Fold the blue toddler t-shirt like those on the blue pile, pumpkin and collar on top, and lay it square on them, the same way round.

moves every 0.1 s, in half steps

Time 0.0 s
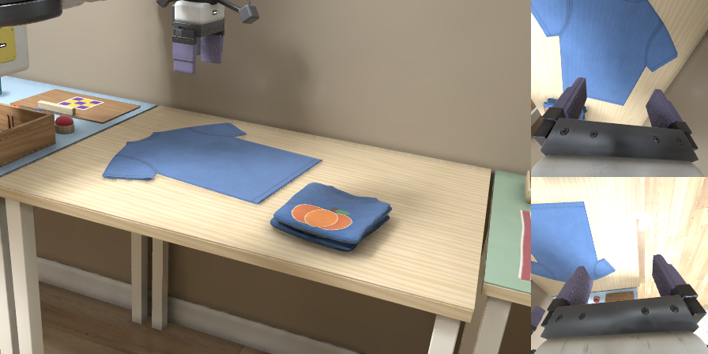C522 R475556520500600500464500407094e420520461 L468569619500600500535500594094e423535685

R500500500500500500460 L500500500500500500460
R496502498500496500460 L500500496500504500460
R492504493500492500460 L500502488500508500460
R485508490500488500500 L499504481500512500460
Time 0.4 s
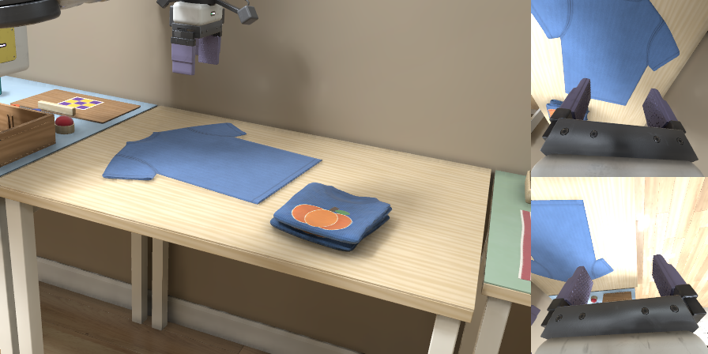C522 R474557519500600500468500405091e419521460 L468569617500600500539500592078e424535685

R483510486500486500500 L499506477500516500460
R479512484500482500460 L498506474500518500462
R477512483500480500460 L499508470500520500500
R476514482500476500467 L499508465500522500500
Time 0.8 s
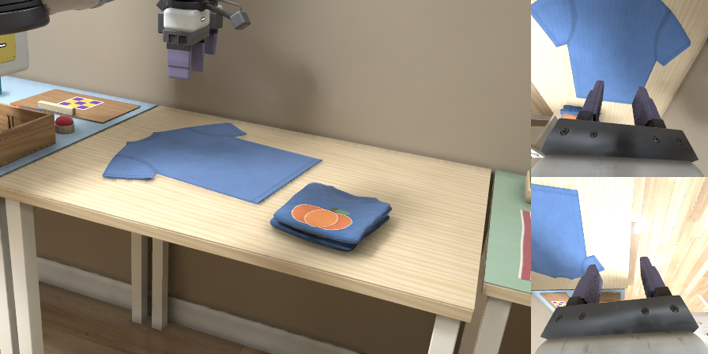C522 R470559516500600500481500402055e417522454 L468570611500600500551500586042e427534682

R472516480500474500500 L498508462500526500500
R470516476500472500500 L497508460500528500500
R468518475500472500500 L498510458500528500500
R466520474499470502500 L497512455500530500500
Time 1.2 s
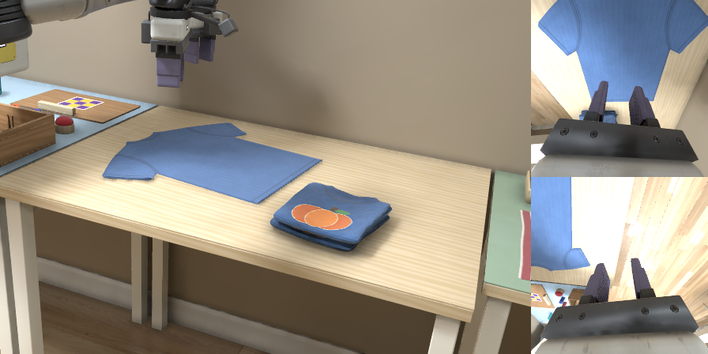C522 R463563511501600500501500400036e414525447 L468572603500600500567500574036e434532678

R464520473499468502500 L498512453500532500500
R463520473500466500500 L498510451500534500500
R461522472500466500500 L497512448500536500500e535484465
R461522472500464500500 L497512448498536499500
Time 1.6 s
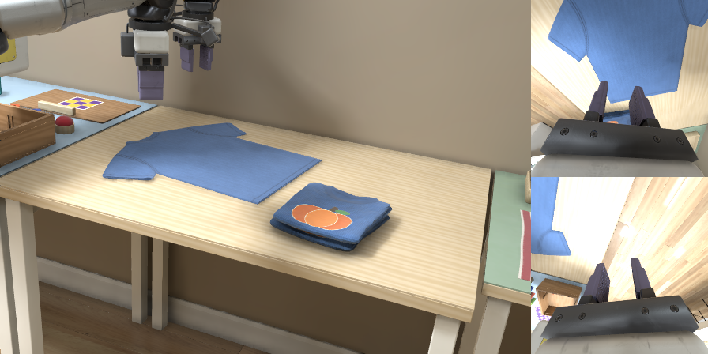C522 R455568505501600500526500403036e409529439 L467575592500600500584500554036e441530671

R459522471500464500500e472510464 L497512448500536500500
R459522471501464503500e468506462 L497512448500536500500
R460522469499464502500e471514466 L498512446500536500500
R461522472500464500500e469520465 L499512447500536500500
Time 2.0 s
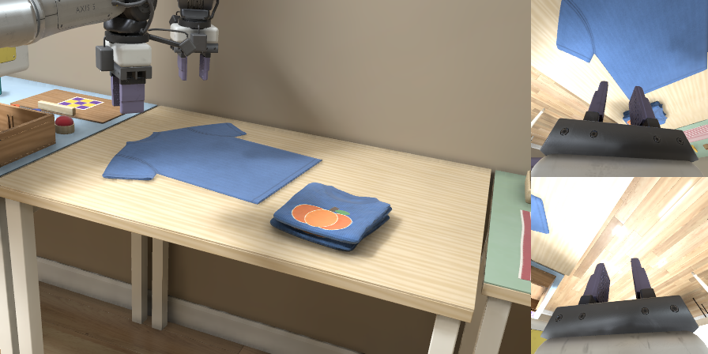C522 R447572498500600500551500414036e403531431 L467577581500600500595500530036e449528662

R461522472500464500500e468518466 L498512449500536500500
R461522472500466500500e467514468 L498512449499534502500
R461520472500466500500e466510470 L498510451499534502500
R464520473500468500500 L497510452498532499500
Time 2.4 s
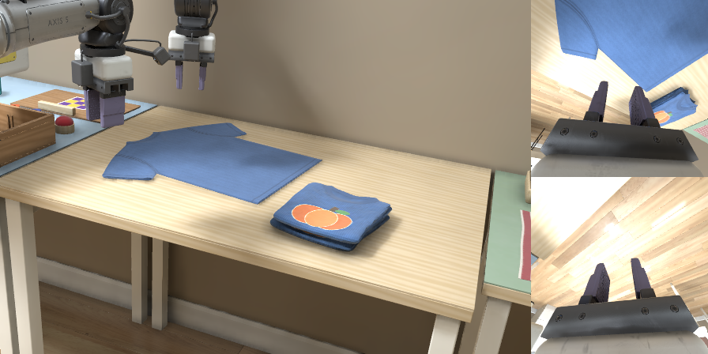C522 R439577492501600500571500430036e396534424 L467580570499600500600501505036e455528652

R466518474499468502500 L497512455498530499500
R468518475499470502500 L499510456500530500500
R470518476500472500500 L498510458500528500500
R470516479500476500500 L498508462500526500500
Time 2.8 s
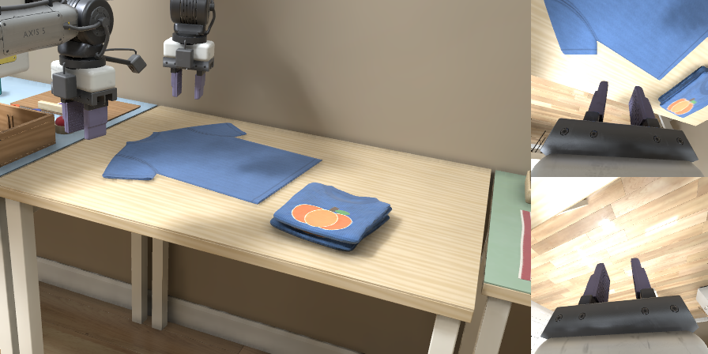C522 R432580487500600500584500446036e389537419 L466582561500600500599500484036e460529643

R473514483500476500500 L498508467500524500500
R476514485500478500500 L499508470500520500500
R479512484500482500500 L499506472500518500500
R483510486500484500500 L499504477500516500500
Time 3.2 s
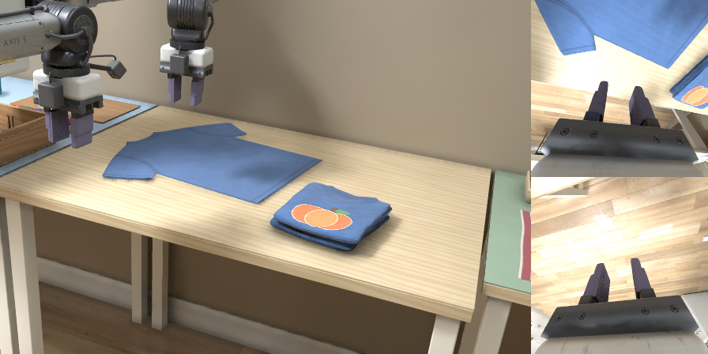C522 R427583484501600500591499459036e384539415 L466584555500600500595500470036e463529637

R486508488500486500500 L499504481500514500500
R490506492 L501504487500510500500
R495502497499496502500
hold
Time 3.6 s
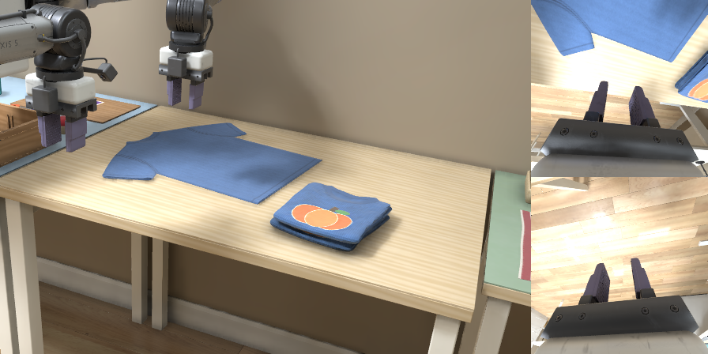C522 R426584482500600500594500465036e382540414 L466584553500600500593501464036e464530634

hold
hold
Le500492500
R500502500
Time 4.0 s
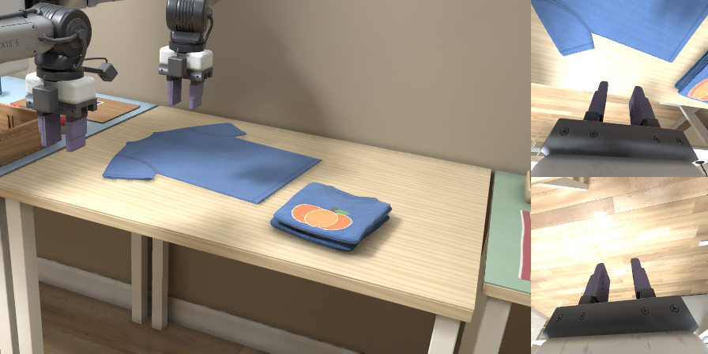C522 R426584482500600500594500465036e382539414 L466584553500600500593501464036e464529634

Re498494499 L500500500e501490498
Re498492499 Le501492498
Re498488499 L498502499e502486496
Re498488499 Le503486499
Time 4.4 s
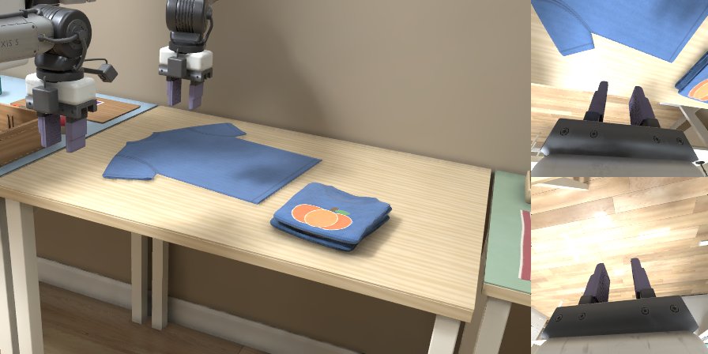C522 R426584482500600500594500465036e382538414 L466584553499600500593501464036e464527634

Re498484499 Le503484499
Re498484499 Le502482496
R500502500e498484499 Le502482496
Re497482501 Le502482496
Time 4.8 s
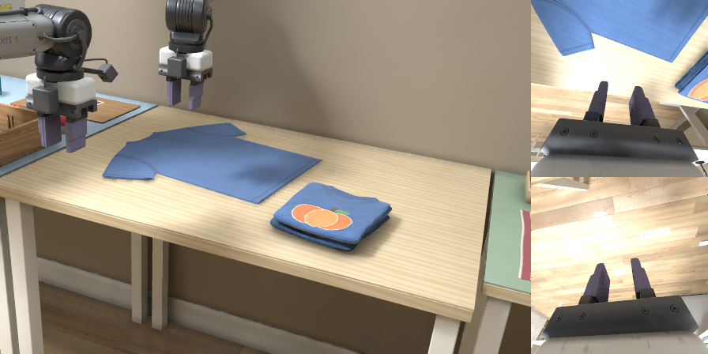C522 R426584482500600500594500465036e382535414 L466584553499600500593501464036e465523633

Re497480501 Le502480496
Re497478501 Le502476496
Re499478502 Le502476496
Re499478502 Le502478496
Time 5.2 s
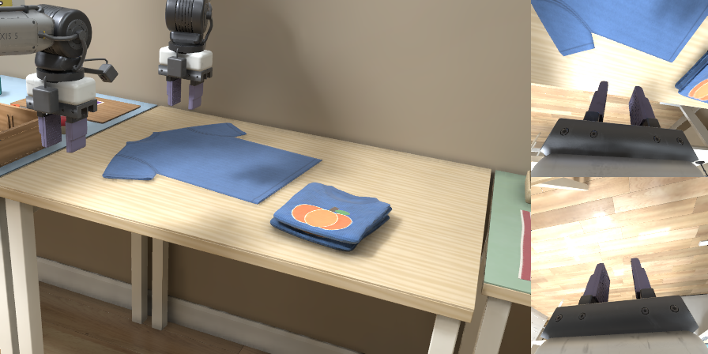C522 R426584482500600500594500465036e382530414 L466584553499600500593501464036e465519632

Re499480502 Le500480496
Re497482501 Le500480496
Re497484501 L500500500e500484496
R500498500e497484501 Le499484497
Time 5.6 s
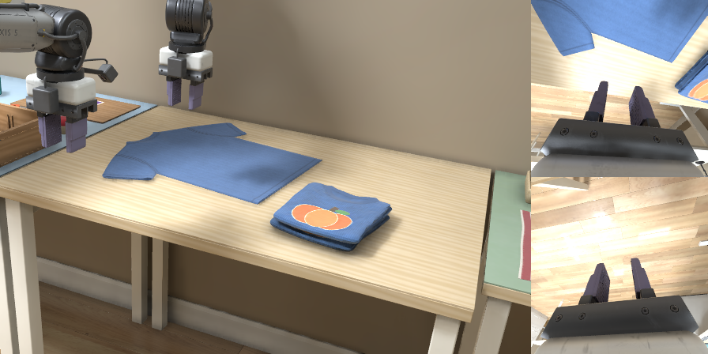C522 R426584482500600500594500465036e381526415 L466584553500600500593501464036e466515631

Re501486503
Re499488502 L500498500e501490498
Le500492500
hold
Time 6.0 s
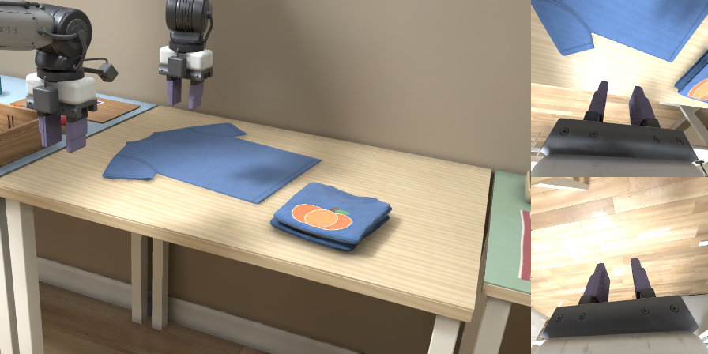C522 R426584482500600500594500465036e381524415 L466584553500600500593500464036e466512630

hold
L500498500
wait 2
B501500500
B507500500
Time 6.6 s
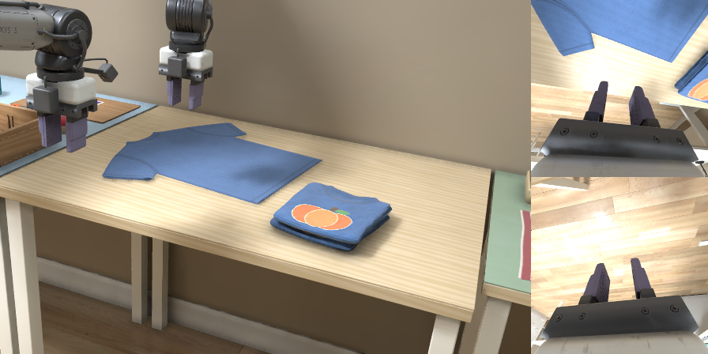C522 R426584482500600500594500465036e382524415 L466584553500600500593501464036e466512630

B516500500
B526500500
B535499500
B543499499
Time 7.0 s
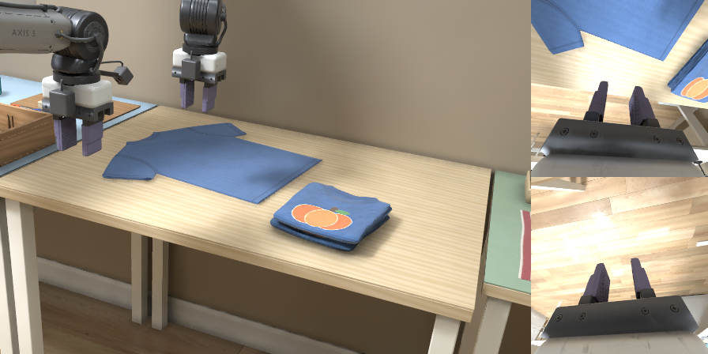C522 R433584480500600500594500465036e390524412 L473584550500600500593501464036e475512627

B551500499
B557500499
B563499500
B567499499
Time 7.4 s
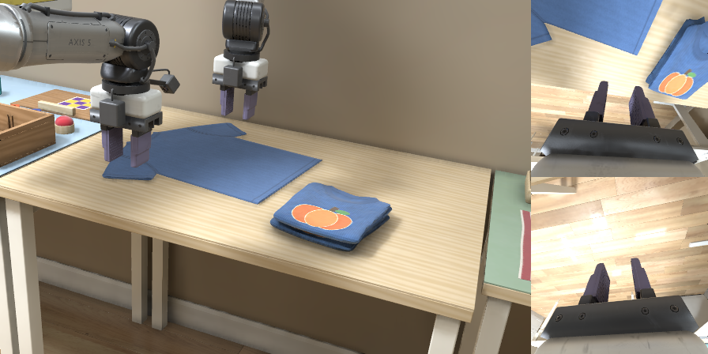C522 R453584472500600500593500464036e412524403 L493584542500600500593500464036e497512618

B570500499
B571500499
B572499500
B571499499
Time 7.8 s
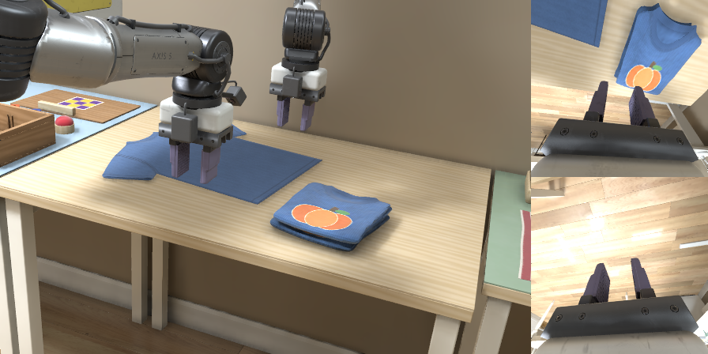C522 R484584459500600500593500464036e439524392 L525584529500600500593501464036e525512607

B568500499
B564500499
B559500500
B553500500
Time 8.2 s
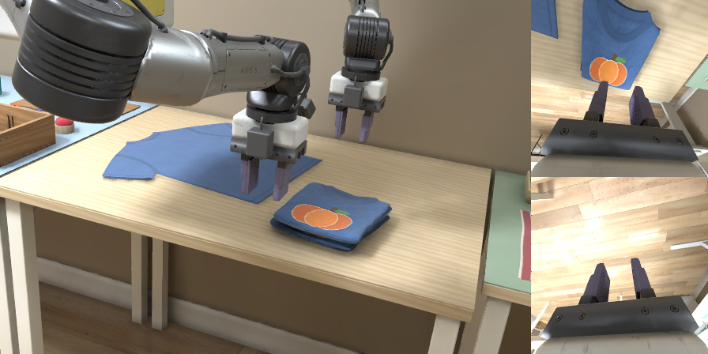C522 R510584449500600500593500464036e465524382 L550584519500600500593500464036e551512596

B547500500
B539500499
B530500499
B520500500
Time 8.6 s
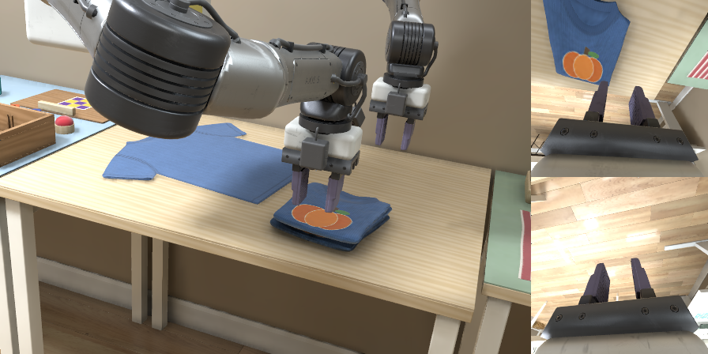C522 R526584442500600499593500464036e480524376 L567584512500600500593500464036e567512590

B511500500
B503500502
B500500507
B499500514
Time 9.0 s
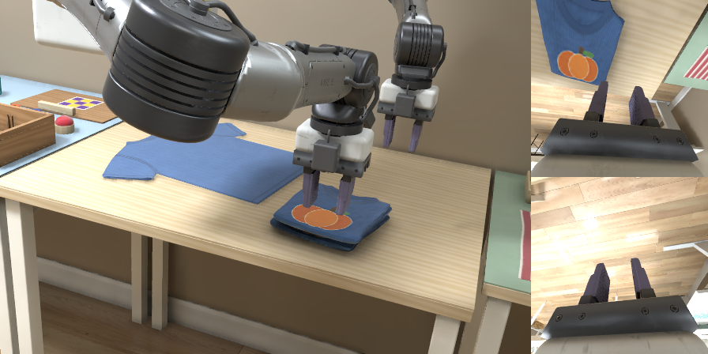C522 R528584442500600500594500465036e484524375 L568584512499600500593501464036e568512590

B500500522
B500500530
B501500538
B501500545
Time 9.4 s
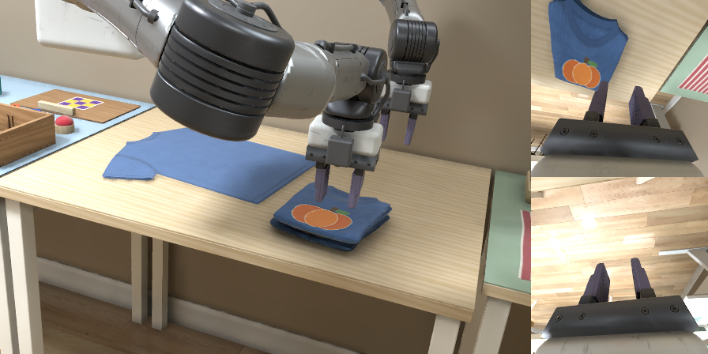C522 R534584449500600500596500472036e495524379 L568584522500600500596501472036e562512600

B500500551
B500500558
B500500563
B500500568
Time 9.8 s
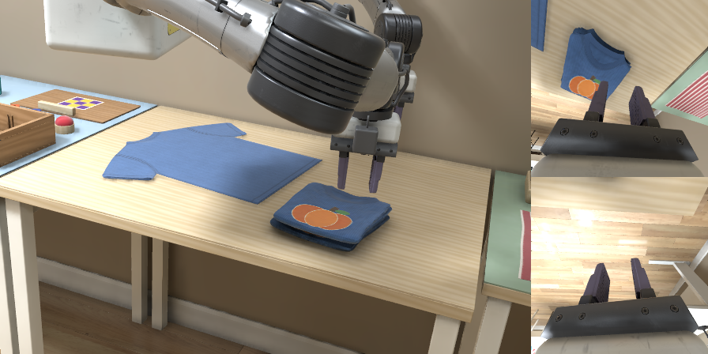C522 R542584462500600500599500486036e517524388 L566584539500600500599501486036e546512617

B500500573
B500500577
B500500580
B500500583
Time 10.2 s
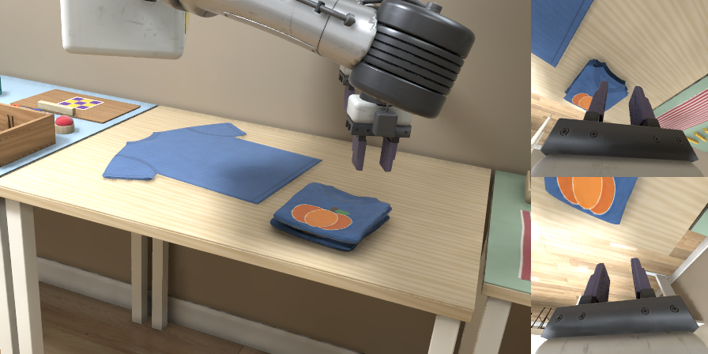C522 R552584486500600500599500511036e543524406 L556584567500600500599500511036e520512636

B500500585
B500500586
B500500586
B500500586
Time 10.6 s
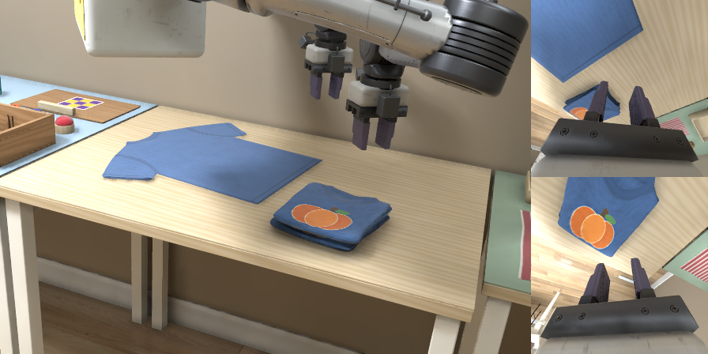C522 R555584513500600500594500535036e566524433 L539584592500600500594500535036e487512650

B500500585
B500500584
B500500581
B500500578
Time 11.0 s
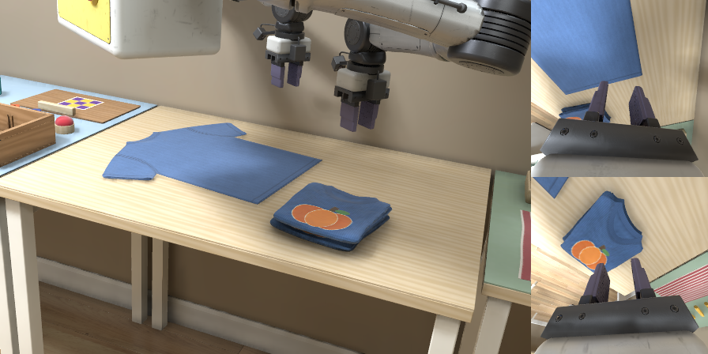C522 R552584539500600500582500557036e582524465 L517584612500600500582500557036e452512656

B500500574
B500500569
B500500564
B500500559
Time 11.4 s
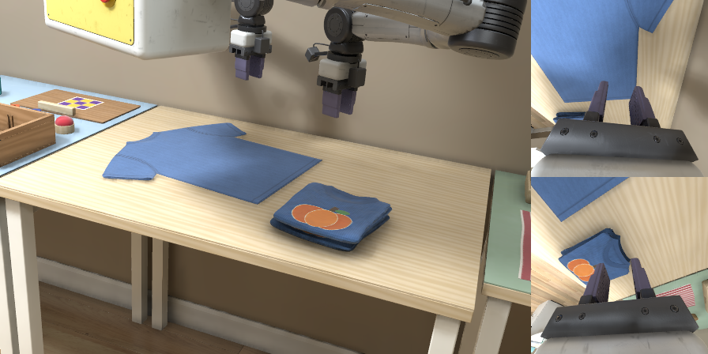C522 R544584560500600500569500573036e589524493 L495584624500600500569500573036e423512653

B500500554
B500500547
B500500540
B500500532
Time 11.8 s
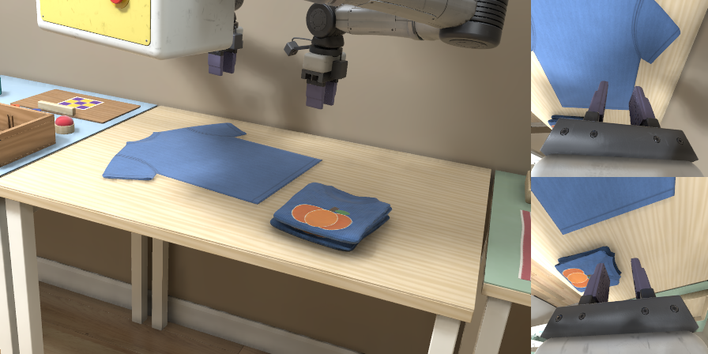C522 R537584573500600500558500582036e590524513 L478584629500600500558500582036e403512648

B500500524
B500500517
B500500509
hold
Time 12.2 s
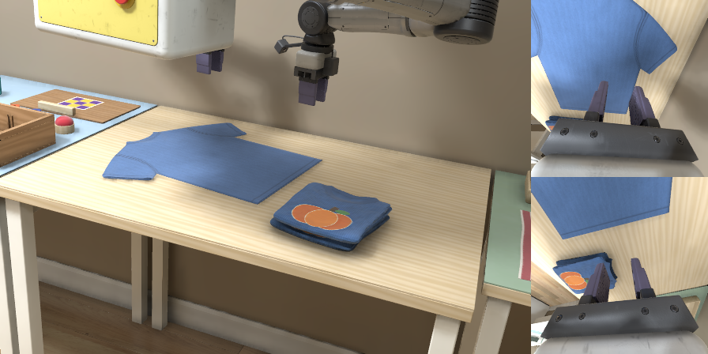C522 R533584578500600500553500585036e590524521 L472584631500600500553500585036e396512646

hold
E498500
E483500
E455500
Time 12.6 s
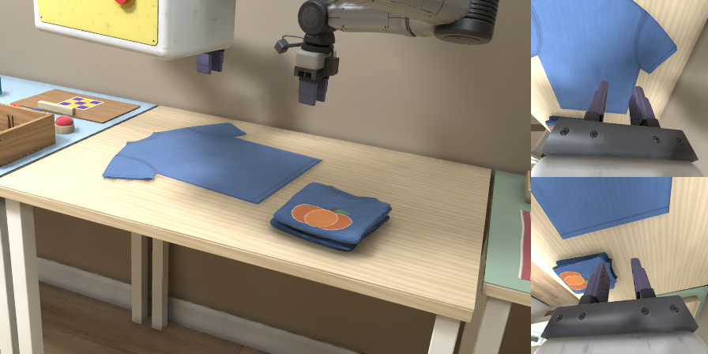C522 R533584577500600500553500585036e590524521 L472584631500600500553501585036e396512646

E420499
E388499
E367499
E360499
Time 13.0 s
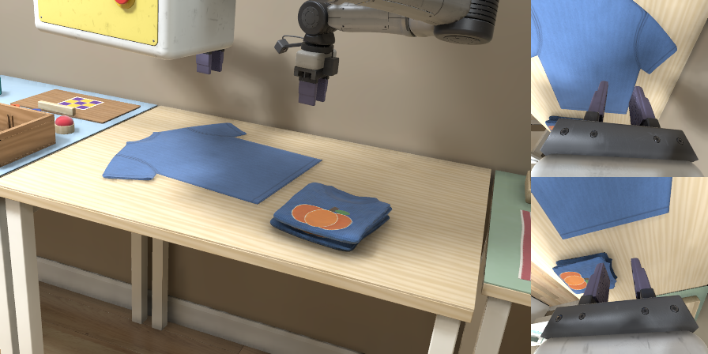C522 R533584577500600500553500585036e590524521 L472584631500600500553501585036e396512646

E368499
E391499
E426499
hold
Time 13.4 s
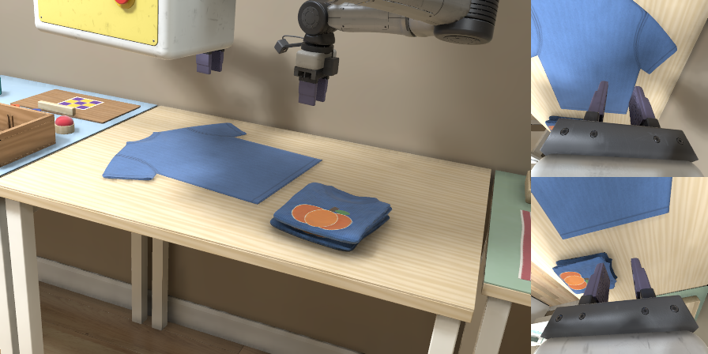C522 R533584577500600500553500585036e590524521 L472584631500600500553501585036e396512646

hold
hold
hold
hold
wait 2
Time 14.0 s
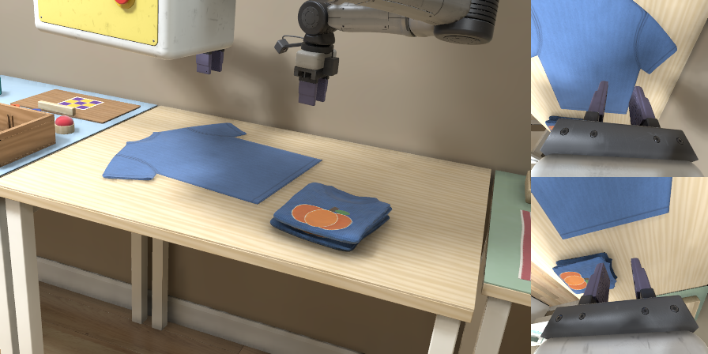C522 R533584577500600500553500585036e590524521 L472584631500600500553501585036e396512646

R501506507 L503506508
R502512516 L507512515
R502518526500498500500 L507518522500498500500
R503520530 L510522525
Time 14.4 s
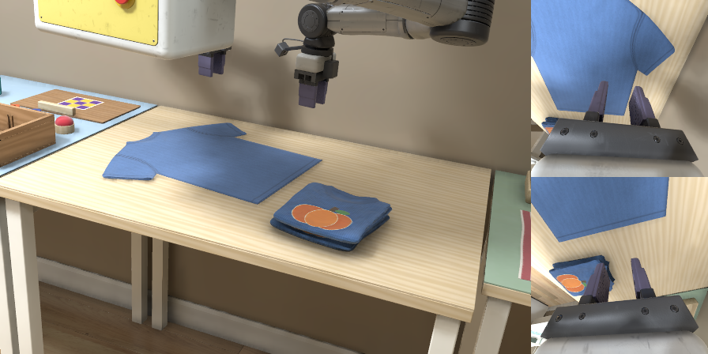C522 R534587581500600500552500585036e589525523 L473587634500600499553501585036e397514646

R502526532 L511526530
R504530535500498500500 L513530533500498500500
R505534536 L513534536
R505538539500498500500 L514536537502498499500
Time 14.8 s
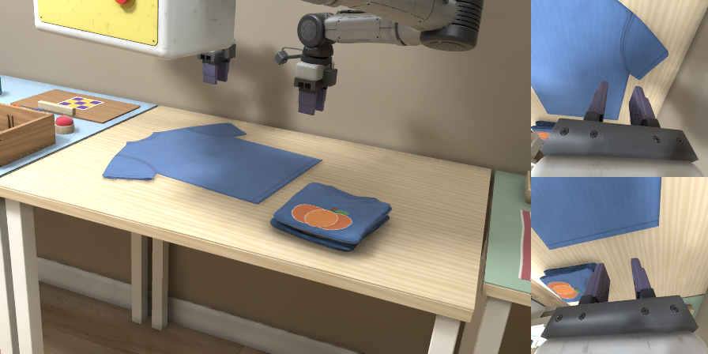C522 R535593589500600499551500586036e586528528 L476594641499600499552501586036e400517646

R505542539 L514540537502498499500
R505544539501498502500 L513546536
R507546538503498500500 L514548535500496500500
R505548536502496499500 L513548533
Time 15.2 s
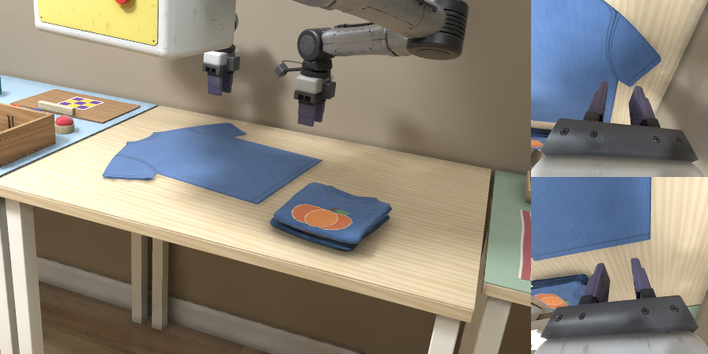C522 R536603597500600500550500587036e582533533 L479603649500600499550501587036e404523645

R505548532 L512548531e524522494
R503548530500498500500 L509548528502498499500e524522494
R505548526 L508548527e522526493
R506548524 L507548522e518530491
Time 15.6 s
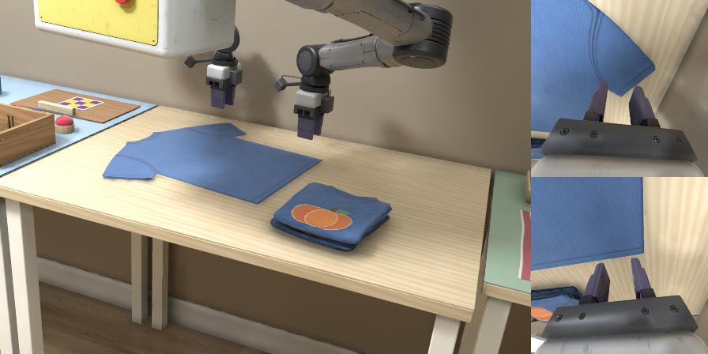C522 R537613603500600499549500587036e577538538 L481614655500600500549500587036e409528644

R503544520 L506544521e518528491
R504542518 L505542516e519524492
R504538515 L503538513
R504536512 L503534510
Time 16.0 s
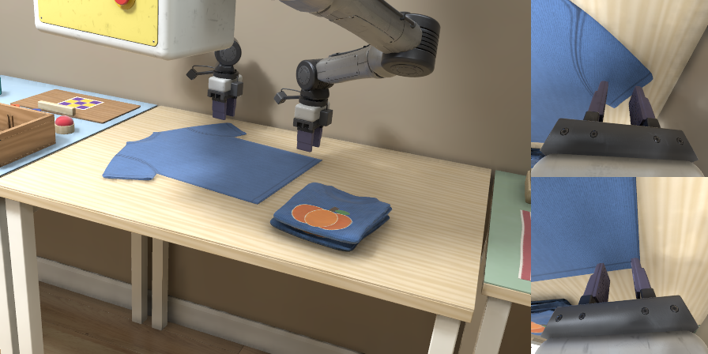C522 R537622607500600500549500587036e573543540 L482622658500600500549500587036e413534642

R502528509 L502528509500498500500
R501522507 L502524506
R500512503 L502512503
R501504502
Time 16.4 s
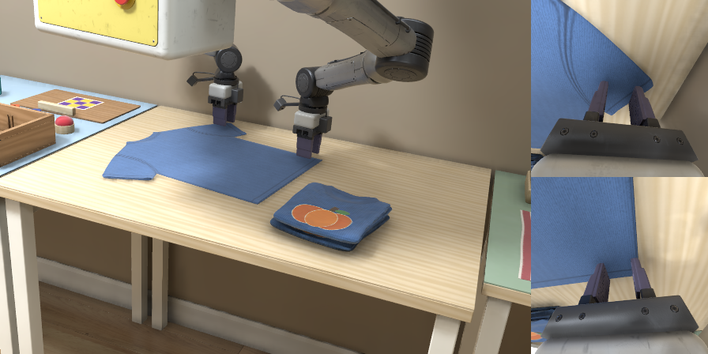C522 R537626608500600500549500587036e571546541 L482626659500600500548500588036e415537641

L498500501
L498500501
R500500500500498500500
hold
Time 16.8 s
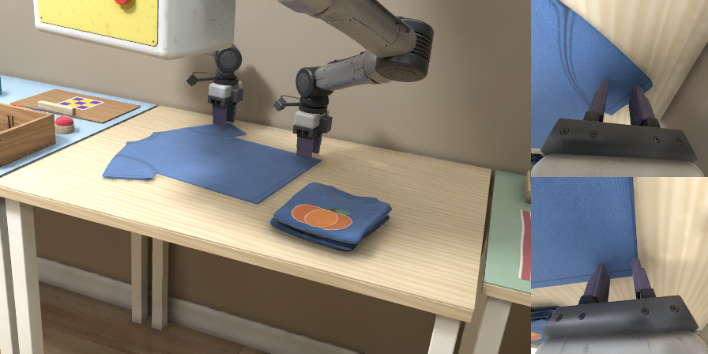C522 R538626608500600500548500588036e571546541 L482626659500600500548500588036e415537641

R500504500 L500504500
R500512500 L500512500
R499520498 L500516500
R499522498 L500514500
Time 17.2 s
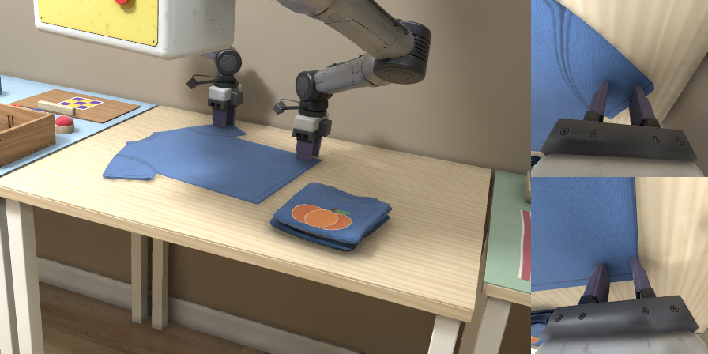C522 R537629608500600500548500588036e570547542 L482629659500600500548500588036e416538640

R500518500
R501512502
R500510500
L500502500
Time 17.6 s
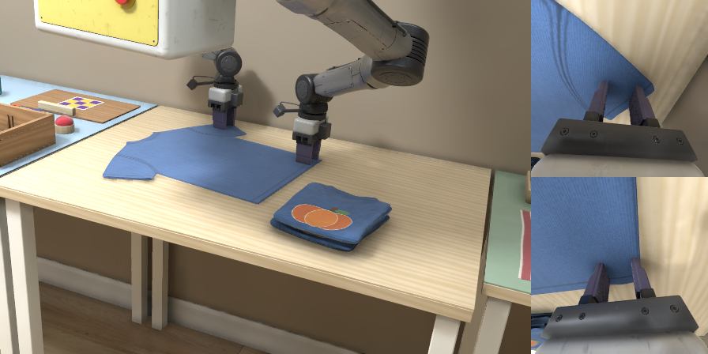C522 R538630608500600500548500588036e569548542 L482629659500600500548500588036e416539640

R499506498 L499504498
L499506498
hold
L500504500
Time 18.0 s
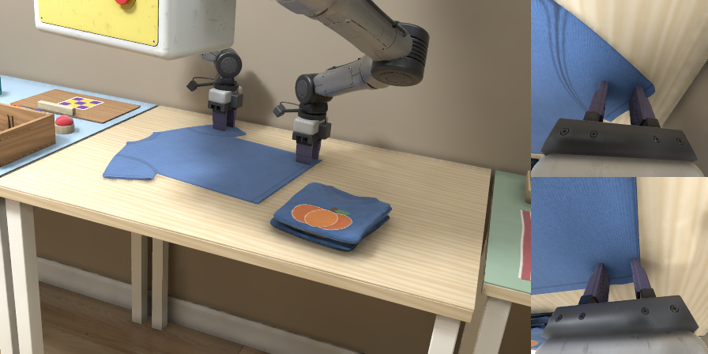C522 R537630608500600500548500588036e569548542 L482630659500600500548500588036e416539640

hold
R502504499 L499502498
L499504498
hold
